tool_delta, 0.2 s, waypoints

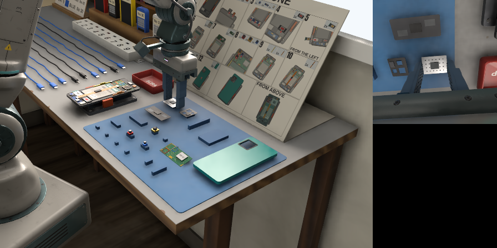R -14 492 959, 0 100 0, -63 0 78, 39. Camera 509, 2 50 86, 100 -3 0

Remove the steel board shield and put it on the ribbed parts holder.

R500500500500500500515
